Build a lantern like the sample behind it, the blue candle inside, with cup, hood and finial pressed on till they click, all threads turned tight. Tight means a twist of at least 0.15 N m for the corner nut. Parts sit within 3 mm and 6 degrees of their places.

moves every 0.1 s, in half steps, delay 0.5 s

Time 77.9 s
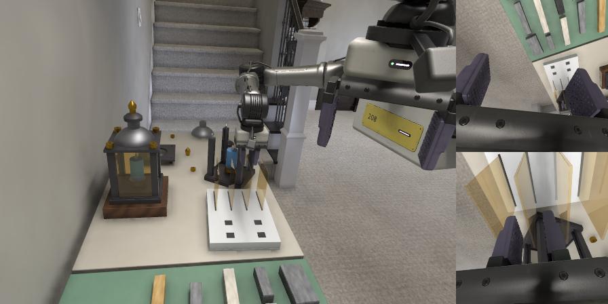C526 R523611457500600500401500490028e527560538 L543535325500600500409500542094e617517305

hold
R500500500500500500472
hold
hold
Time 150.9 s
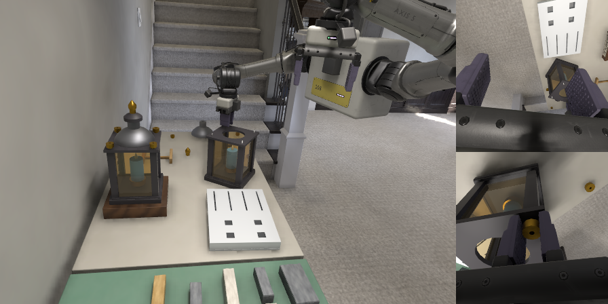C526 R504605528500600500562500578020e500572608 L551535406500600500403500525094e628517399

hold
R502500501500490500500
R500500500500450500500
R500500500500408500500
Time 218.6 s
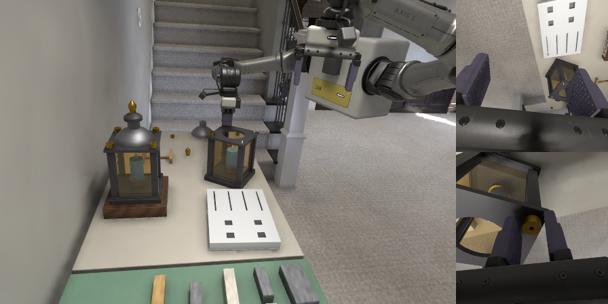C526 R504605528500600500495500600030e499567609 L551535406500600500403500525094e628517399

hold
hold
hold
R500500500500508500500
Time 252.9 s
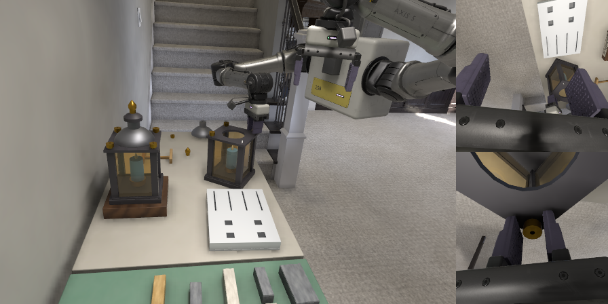C526 R531605515500600500439500579028e497565589 L551535406500600500403500525094e628517399

R500500500500386500500
R500500500500386500500
R500500500500388500500
R500500500500388500500e497478497
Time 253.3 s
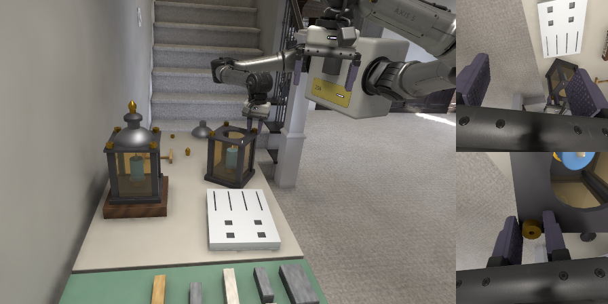C526 R531605515500600500400500507028e497562589 L551535406500600500403500525094e628517399

R500500500499386502500
R500500500500386500500
R500500500500388500500
R500500500500388500500
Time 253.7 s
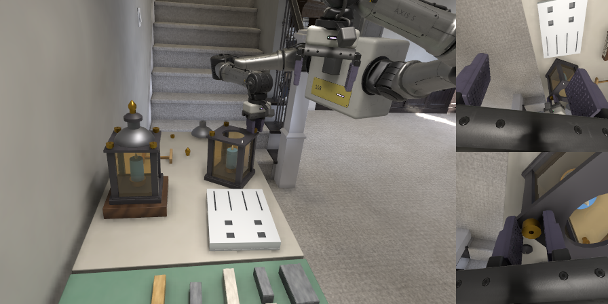C526 R531605515500600500428500430028e496559589 L551535406500600500403500525094e628517399

R500500500500386500500
R500498500500386500488
R500500500500388500500
R500500500500396500500
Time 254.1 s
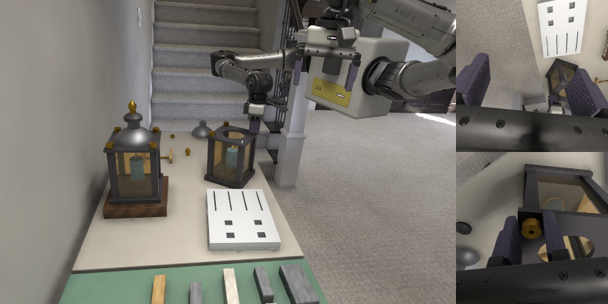C526 R531605515500600500504500400028e496555588 L551535406500600500403500525094e628517399

R500500500498434499500
R500500500498476499500
R500500500500496500500
hold
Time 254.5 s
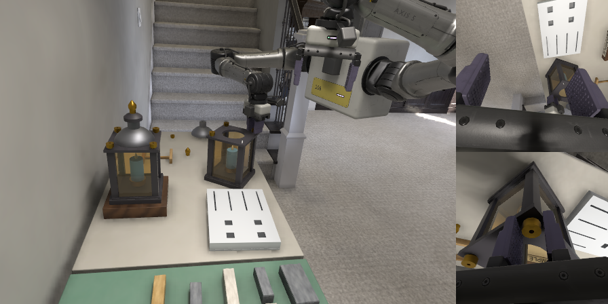C526 R531605515500600500577500437028e496553588 L551535406500600500403500525094e628517399

R500500500500500500496
hold
hold
R500500500500546500492e499498502
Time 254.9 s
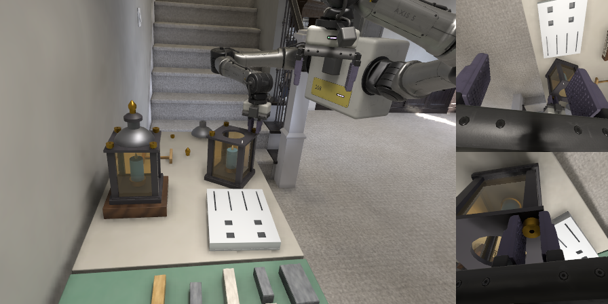C526 R531605515500600500593500462020e495552588 L551535406500600500403500525094e628517399

R500500500500590500500
R500500500500606500500
R500500500500608500500
R500500500500610500500
R500500500500608500500e500506500
R500500500500608500500
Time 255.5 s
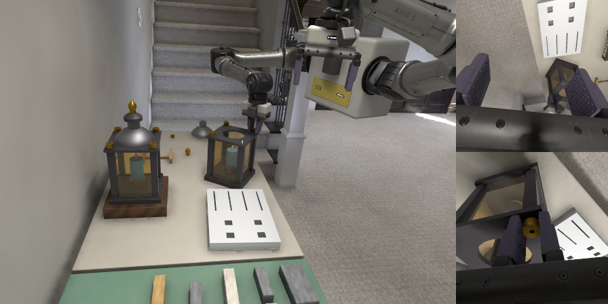C526 R531605515500600500576500435020e496552588 L551535406500600500403500525094e628517399

R501500498500608500500
R501500498500608500500
R501500498500608500500
R501500498500608500500
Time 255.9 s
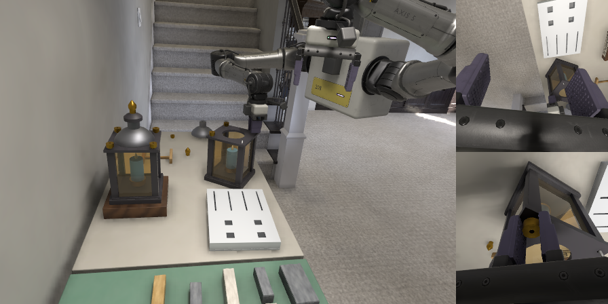C526 R531605515500600500505500400019e496555588 L551535406500600500403500525094e628517399

R499500497498608499500
R499500497498610499500e503508499
R499500497500610500500
R499500497500608500500
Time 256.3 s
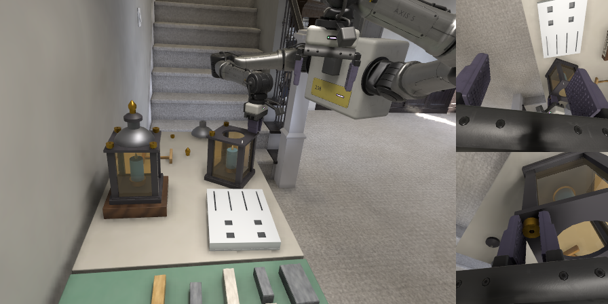C526 R531605515500600500432500427019e496558589 L551535406500600500403500525094e628517399

R499500497500608500500
R497500497500608500500
R497500497500606500500
R497500497500582500500
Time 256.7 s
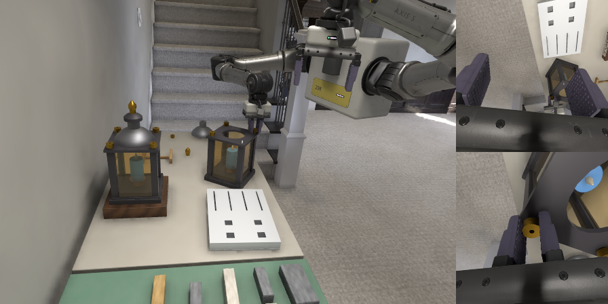C526 R531605515500600500400500499019e496561589 L551535406500600500403500525094e628517399

R498500499500484500500
R500500500500454500500
hold
hold
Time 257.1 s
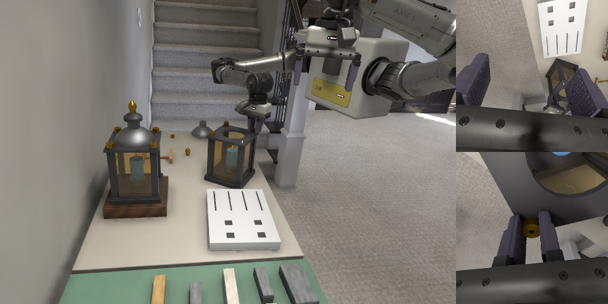C526 R532605515500600501428500570020e497564589 L552535406500600500403500525094e628517399

hold
R502500501500506500500
R502500501500514500500
R502500501500524500500
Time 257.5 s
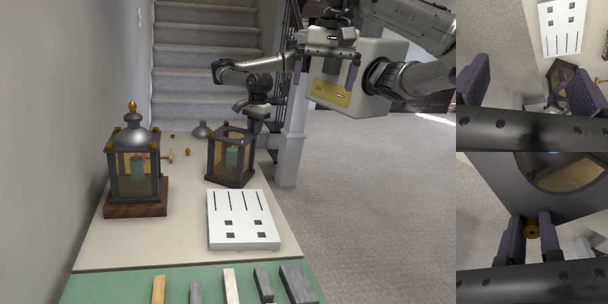C526 R531605515500600500424500565019e497565589 L551535406500600500403500525094e628517399

R500500500500530500500
R500500500500498500500
R500500500500486500500
hold
hold
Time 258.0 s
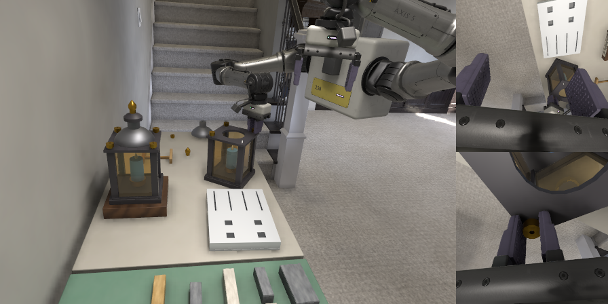C526 R531605515500600501429500571020e497565589 L551535406500600500403500525094e628517399

hold
R500500500500500500516
hold
hold
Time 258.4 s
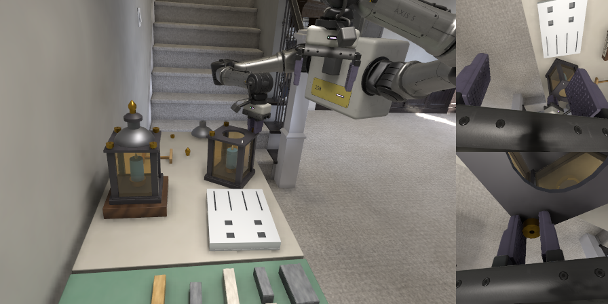C526 R531605515500600500429500570020e497565589 L551535406500600500403500525094e628517399

hold
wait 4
R500474500
R497448503500500500508
R476432520500498500500
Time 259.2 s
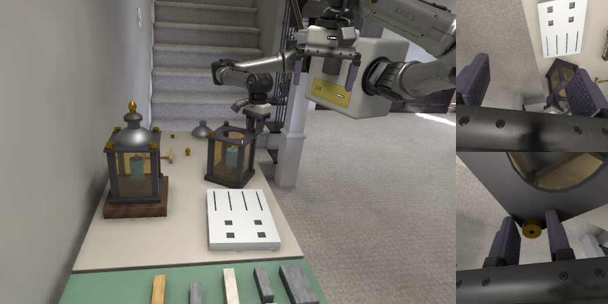C526 R531605515500600500429500570036e497565589 L551535406500600500403500525094e628517399

R454436541500496500500
R433466562500494500500
R419504574500494500500
R413526577500494500500
R413530577500494500500
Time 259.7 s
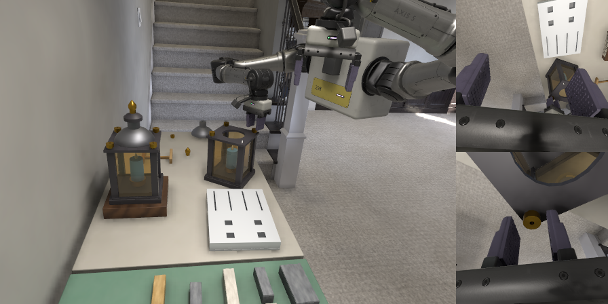C526 R531598516500600500429500570036e496560590 L551535405500600500403500525094e628517399

R413530577500494500500
R413530577502492501500e524496583
R413532577502492501500e525492572
R414530576499494502500
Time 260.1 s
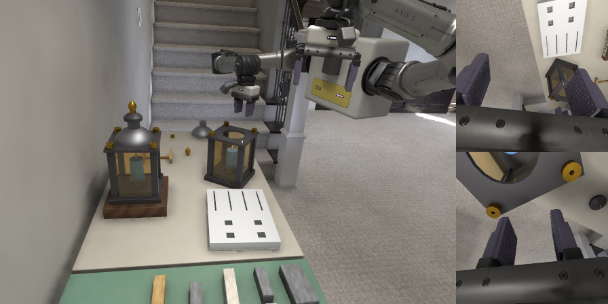C526 R515593529500600500426500567044e497558611 L551535406500600500403500525094e628517399

R414530576499494502500
R413530577500492500500
R413530577500492500500
R411530577499494502500
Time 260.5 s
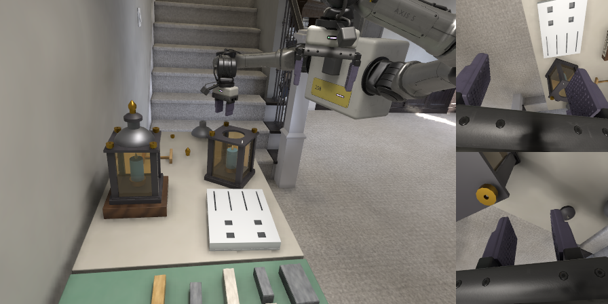C526 R497600546501600500422500563044e503557629 L551535406500600500403500525094e628517399

R413530577501494503500
R414530576502492501500
R414532576500492500500e501498503
R414534576499494502500
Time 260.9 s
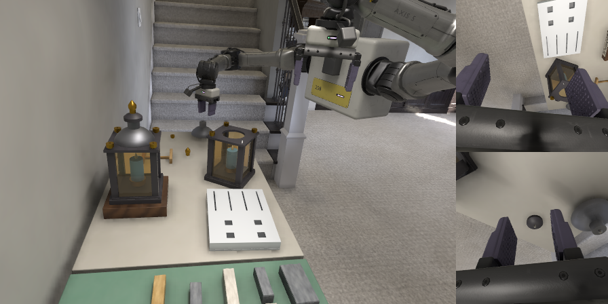C526 R478606563501600500419501559044e508558640 L551535406500600500403500525094e628517399

R418546571501494503500
R427564562502494501500
R445582546500496500500
R463594529499496502500
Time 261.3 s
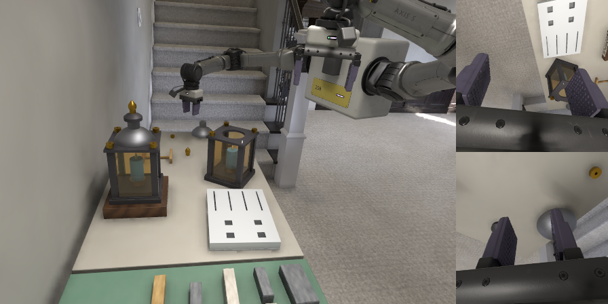C526 R459613579501600500416501554044e510559643 L551535406500600500403500525094e628517399

R480586515
R492566503
R499536497
R499512497
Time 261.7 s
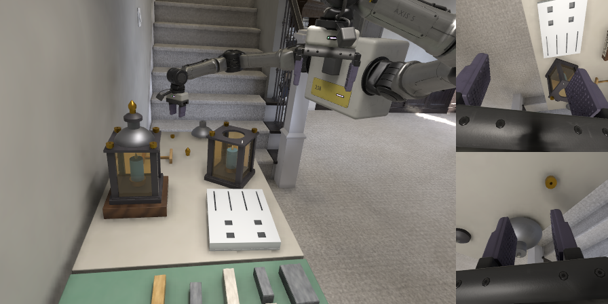C526 R442624594501600500414500551044e508563638 L551535406500600500403500525094e628517399

hold
hold
R501500498
hold
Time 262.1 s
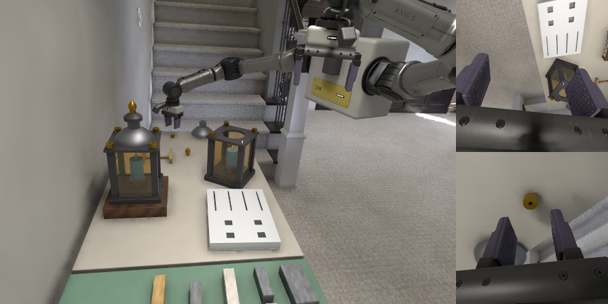C526 R438640598500600500413500550044e508570634 L551535406500600500403500525094e628517399

R501512498501500498495
R500532496
R499548493500500500490
R501550494
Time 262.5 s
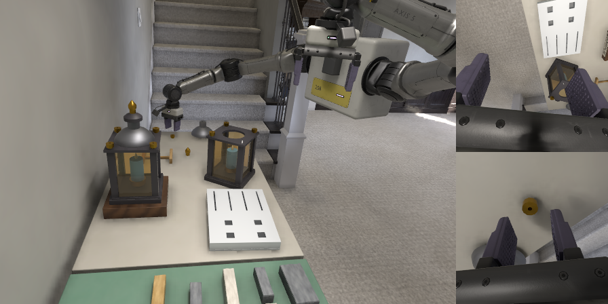C526 R438641598500600500413500550044e508570634 L551535406500600500403500525094e628517399

R501536498
R500516500
hold
hold
